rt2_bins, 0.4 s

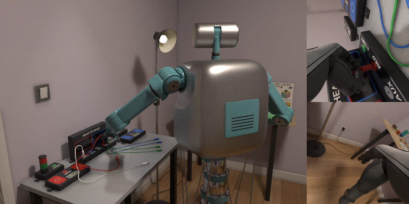R 367 -360 -12, 0 0 -100, 100 0 0, 96, tips 15 -12 123, 21 106 124, 4 106 125. L 566 466 66, 42 65 -63, -82 57 4, 0, tips 18 -37 105, 19 -55 108, 7 -44 72. Base. Camera -921 712 657, 90 -37 -23, -38 -92 -1

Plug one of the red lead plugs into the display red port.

0 128 128 128 128 128 128 0 128 128 128 128 128 128 128 128 128 128 128 128 128 128 128 255 128 124 126 129 132 125 128 128 125 128 128 128
